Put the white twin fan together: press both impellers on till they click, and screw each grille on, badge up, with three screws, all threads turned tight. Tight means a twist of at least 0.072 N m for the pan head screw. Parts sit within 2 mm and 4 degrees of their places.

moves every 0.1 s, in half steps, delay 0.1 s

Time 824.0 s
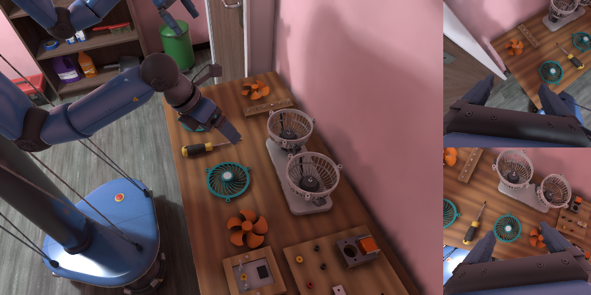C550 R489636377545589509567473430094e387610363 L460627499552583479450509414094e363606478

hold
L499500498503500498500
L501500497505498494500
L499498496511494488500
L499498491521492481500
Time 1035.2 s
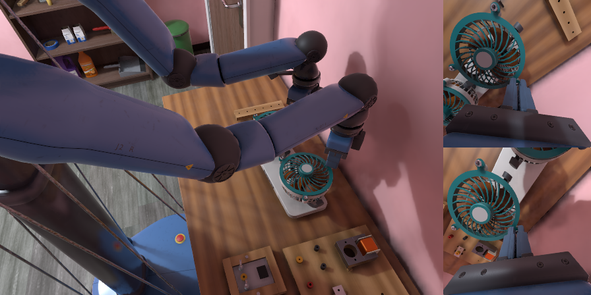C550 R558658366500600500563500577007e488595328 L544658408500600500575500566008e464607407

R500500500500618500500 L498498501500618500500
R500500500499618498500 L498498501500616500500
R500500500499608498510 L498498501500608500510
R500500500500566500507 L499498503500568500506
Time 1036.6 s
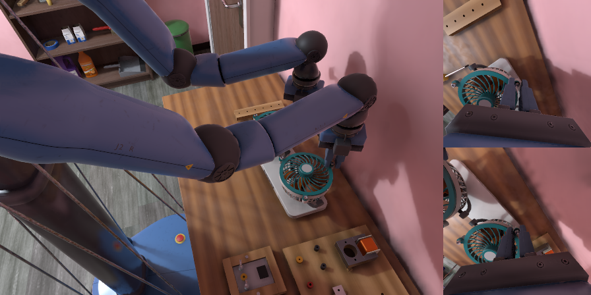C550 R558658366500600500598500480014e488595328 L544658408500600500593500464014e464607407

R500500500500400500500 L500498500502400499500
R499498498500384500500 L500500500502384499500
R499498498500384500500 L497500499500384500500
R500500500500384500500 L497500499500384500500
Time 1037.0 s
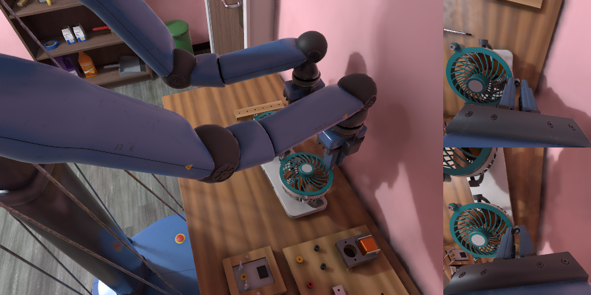C550 R558658366500600500581500558014e487595328 L543658408500600500590500543014e464607407

R500500500500382500500 L500500500500384500500
R500500500500382500500 L500498500500382500500
R500500500500384500500 L500500500500382500500
R500500500500384500500 L500500500500384500500
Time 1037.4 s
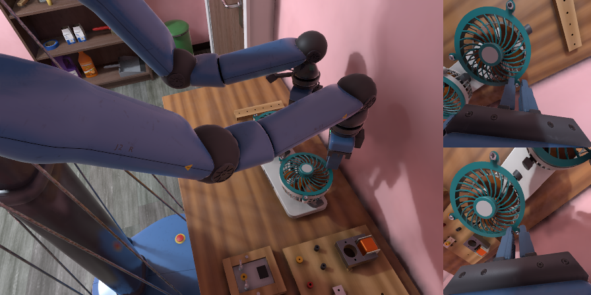C550 R558658366500600500505500600014e487595328 L543658408500600501522500598014e464607407

R500498500500384500500 L500498500500384500500
R500498500500382500500 L500498500500382500500
R500498500500382500500 L500500500500382500500
R498500501500384500500 L500500500500384500500
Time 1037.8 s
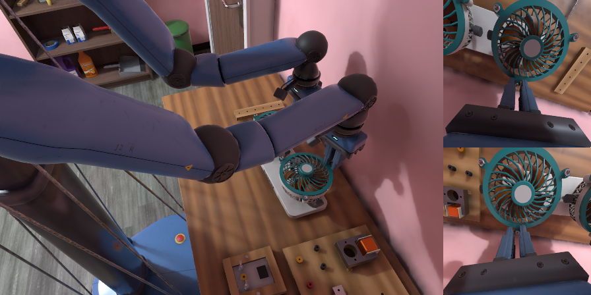C550 R558658366500600500425500567014e487595328 L543658408499600500438499578014e464607407

R498500501500384500500 L500500500500384500500
R500500500500382500500 L499500498502382499500
R499500498499382498500 L499500498502382499500
R499500498499384498500 L500498500500384500500
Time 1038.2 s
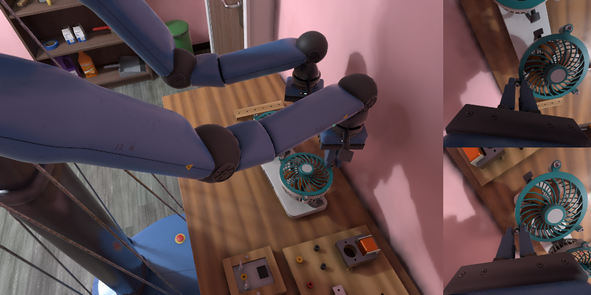C550 R558658366500600500401500483014e487595328 L543658408500600501400500500014e464607407

R500498500500384500486 L500498500499384498486
R500498500500382500500 L500500500499384498500
R500500500500390500500 L498500501500390500500
R500500500500432500500 L500500500500432500500
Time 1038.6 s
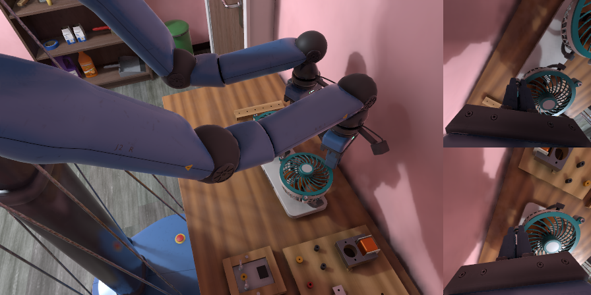C550 R558658366500600500449500414007e487595328 L543658408500600500435500424008e464607407

R500500500500486500500 L500500500500486500500
R500500500500548500500 L500500500500546500500
R500500500500594500500 L500500500500594500500
R500500500500612500500 L500500500500614500500
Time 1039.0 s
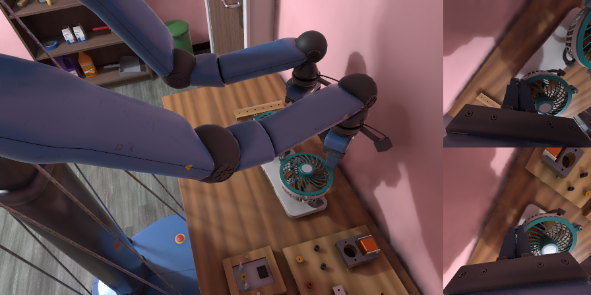C550 R558658366500600500428500431007e487595328 L543658408500600500417500444008e464607407

R500500500500616500500 L500500500500616500500
R500500500500618500500 L500500500500616500500
R500500500500618500500 L500500500500616500500
R500500500500616500500 L500500500500618500500
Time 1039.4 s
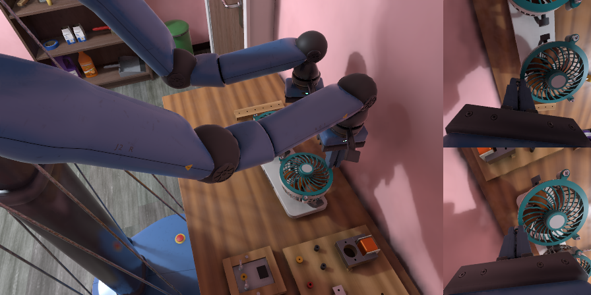C550 R558658366500600500401500513007e487595328 L543658408500600500404500529008e464607407

R500500500500616500500 L500500500500618500500
R500500500500618500500 L500500500500616500500
R500500500500618500500 L500500500500616500500
R500500500500616500500 L500500500500618500500
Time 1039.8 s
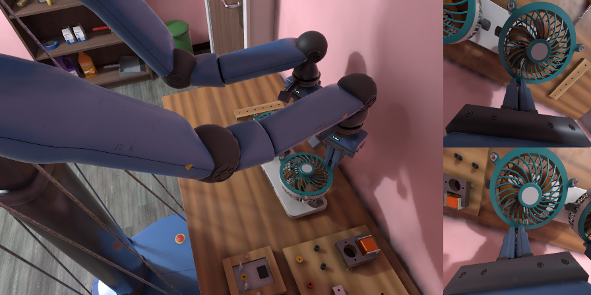C550 R558658366500600500448500585007e488595328 L543658408500600500463500593008e464607407

R500500500500616500500 L500500500500618500500
R500500500500618500500 L500500500500618500500
R500500500500618500500 L498500501500616500500
R500500500500616500500 L498500501500616500500
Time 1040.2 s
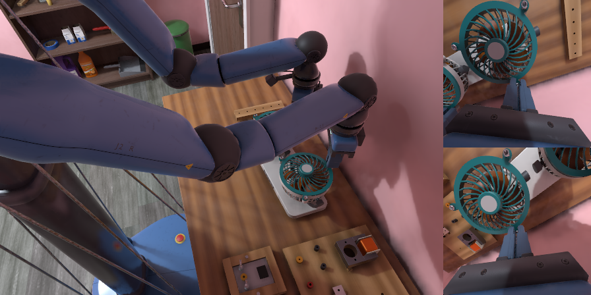C550 R558658366500600500534500594007e488594328 L543658408500600500550500587008e464607407

R500500500500616500500 L500500500500616500500
R500500500499618498500 L500500500500616500500
R500500500499618498500 L500498500500618500500
R500500500500616500500 L498500501500618500500
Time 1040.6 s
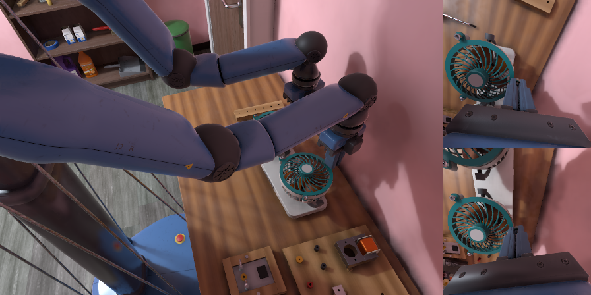C550 R558658366500600500595500532007e488595328 L543658408500600500599500515008e464607407

R500500500502608499510 L500500500500608500510
R500500500502568499507 L500498500500568500507
R499500498500524500500
hold
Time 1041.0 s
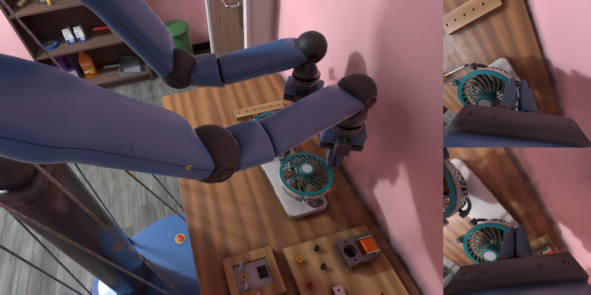C550 R558658366500600500598500480007e487595328 L543658408500600500593500464018e464607407

L500500500
R500500500 L500500500500500500500
hold
hold
hold
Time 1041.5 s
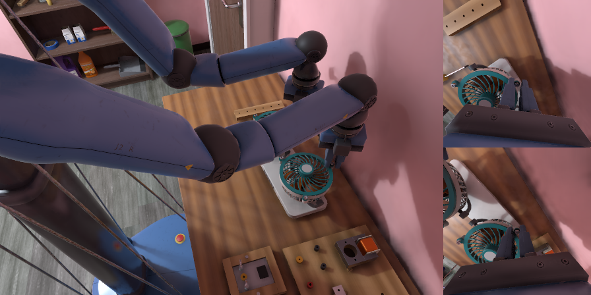C550 R558658366500600500598500480014e488595328 L544658408500600500593500464015e464607407

R500500500500492500500 L500500500500492500500
R500500500500450500500 L500500500500450500500
R500500500500406500500 L497500499500406500500
R500500500500386500500 L497500499500386500500
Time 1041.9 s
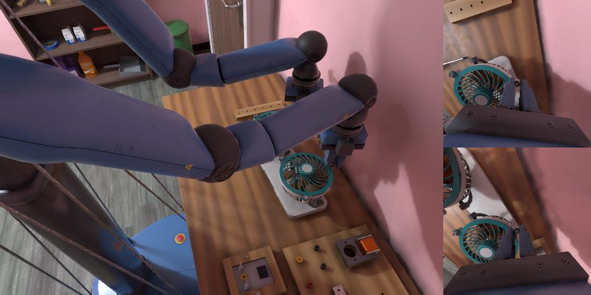C550 R558658366500600500598500517014e488595328 L543658408500600500600500500015e464607407

R500500500500384500500 L500500500500384500500
R498498501500384500500 L502498499500384500500
R497500499500382500500 L500498500500384500500
R499500498500382500500 L500500500500382500500
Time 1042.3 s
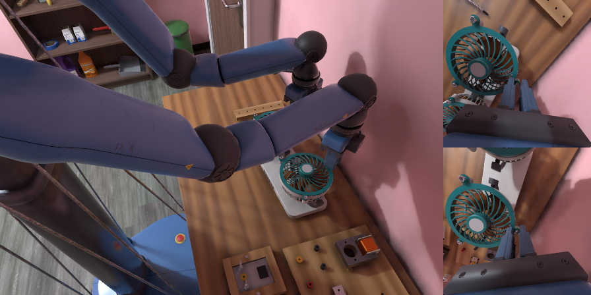C550 R558658366500600500548500588014e487595328 L543658408500600500563500578015e464607407

R501500497500384500500 L500500500500382500500
R500500500500384500500 L500500500500384500500
R500500500500382500500 L500500500500384500500
R500498500500382500500 L500500500500382500500
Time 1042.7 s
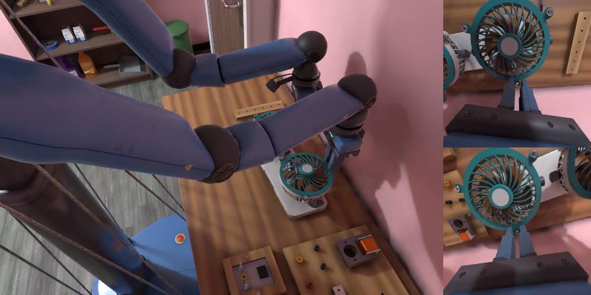C550 R558658366500600500462500592014e487595328 L544658408500600500478500598015e464607407

R500498500500384500500 L500498500500382500500
R500498500500384500500 L499498498500382500500
R500500500500384500500 L499500498500384500500
R500500500500382500500 L498500501500384500500
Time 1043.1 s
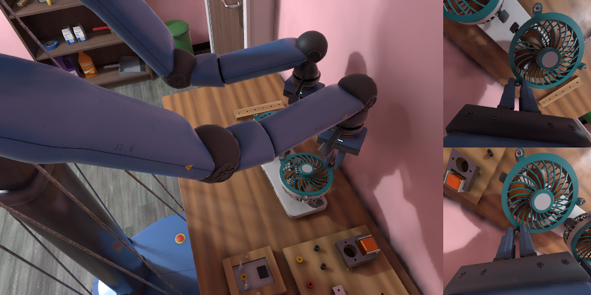C550 R558658366500600500404500528014e488595328 L543658408500600500410500544015e464607407

R500500500500382500500 L500500500500382500500
R500500500500384500500 L500500500500382500500
R500500500500384500486 L500500500500384500486
R498500501500382500500 L500498500500384500500
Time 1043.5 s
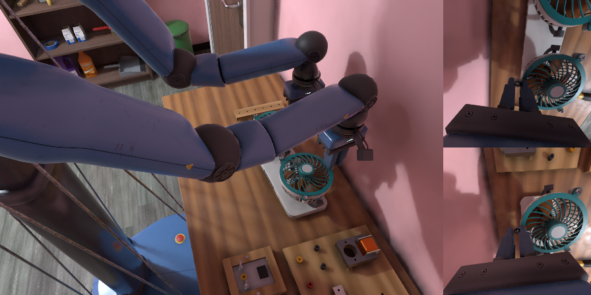C550 R558658366500600500418500443014e488594328 L544658408500600500410500457015e464607407

R497500499500390500500 L499498498502392499500
R499500498500432500500 L499500498502432499500
R500500500502486499500 L500500500500484500500
R500500500500546500500 L500500500500546500500
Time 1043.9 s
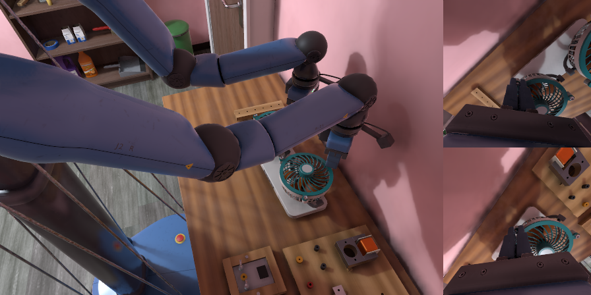C550 R558658366500600500456500410007e488595328 L543658408500600500442500419008e464607407

R500500500500594500500 L500500500500594500500
R500500500500614500500 L500500500500614500500
R500500500500618500500 L500500500500618500500
R499500498500616500500 L500500500500618500500
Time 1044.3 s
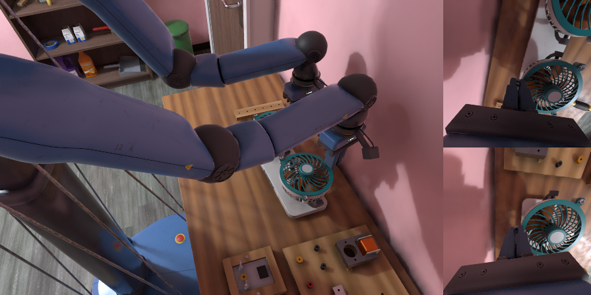C550 R558658366500600500405500469007e488595328 L543658408500600500401500485008e464607407

R499500498500616500500 L500500500500616500500
R499500498500618500500 L498500501500616500500
R499500498500618500500 L498500501500618500500
R499500498498616501500 L498500501500616500500
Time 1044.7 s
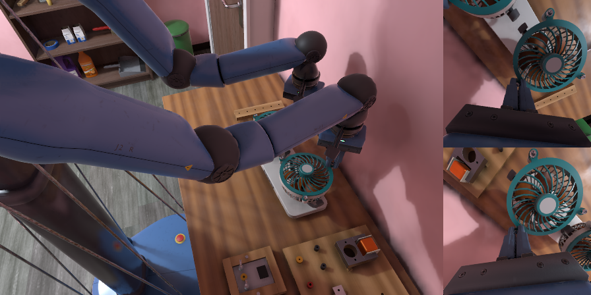C550 R558658366500600500416500554007e487595328 L543658408500600500427500568008e464608407

R499500498500616500500 L500500500501616502500
R499500498500618500500 L500500500501618502500
R499500498500618500500 L500500500500618500500
R497500499500616500500 L500500500500616500500
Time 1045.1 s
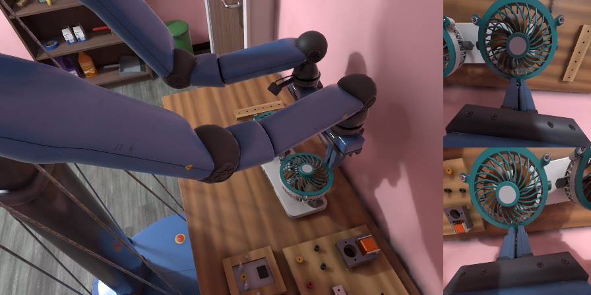C550 R558658366500600500490500600007e487595328 L543658408500600500507500600008e464607407

R497500499500616500500 L498500501500616500500
R498500501501618502500 L498500501500618500500
R498500501501618502500 L500500500500618500500
R498500501500616500500 L500500500500616500500
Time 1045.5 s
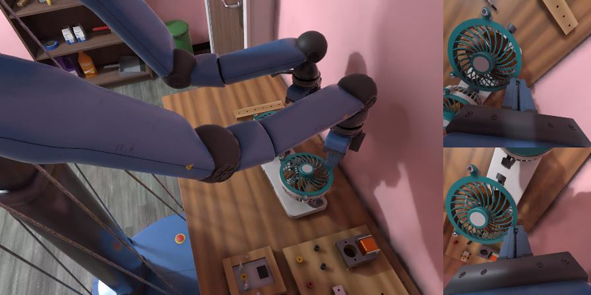C550 R558658366500600500572500570007e488595328 L543658408500600500582500557008e464607407

R498500501500616500500 L500500500500616500500
R498500501500618500500 L500500500500618500500
R500500500500610500510 L500500500500610500510
R500500500500568500507 L500500500500568500507
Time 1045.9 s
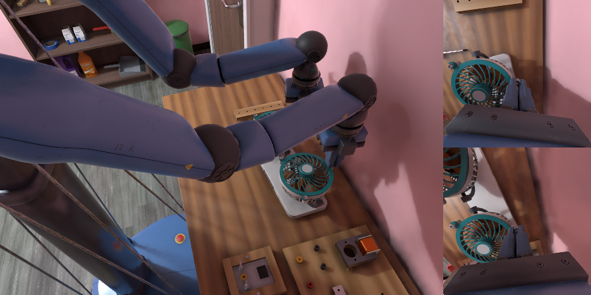C550 R558658366500600500600500491007e488595328 L543658408500600500597500474008e464607407

R499500498500524500500 L500500500500524500500
hold
hold
hold
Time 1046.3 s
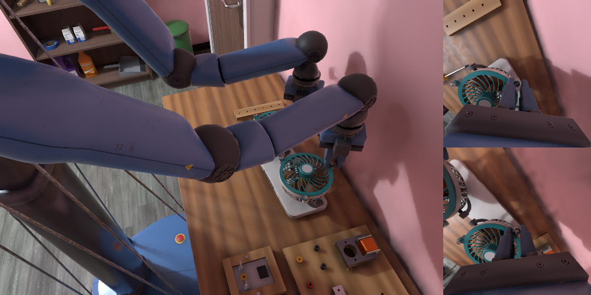C550 R558658366500600500598500480014e487595328 L544658408500600500593500464014e464607407

hold
hold
R500500500
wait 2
R500500500500450500500 L499500498500452500500
R500500500500400500500 L499500498500402500500
R500500500500386500500 L500500500500384500500
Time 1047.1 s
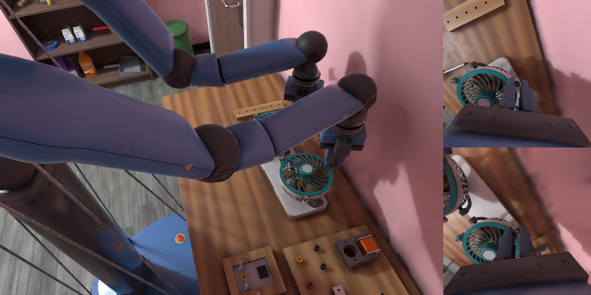C550 R558658366500600500600500507014e488595328 L543658408500600500599500489014e464607407

R500500500500384500500 L500500500500382500500
R500498500500382500500 L500498500500382500500
R499500498500382500500 L500498500500384500500
R500500500500384500500 L500500500500384500500
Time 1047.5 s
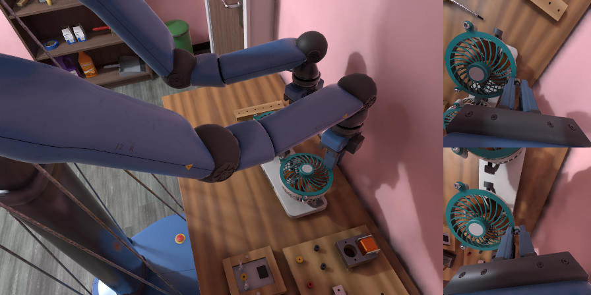C550 R558658366500600500558500582014e487595328 L543658408500600500571500571014e464607407

R500500500500384500486 L500500500500382500486
R500500500500382500500 L500500500500382500500
R500500500500390500500 L498500501500390500500
R500498500500432500500 L498498501500432500500
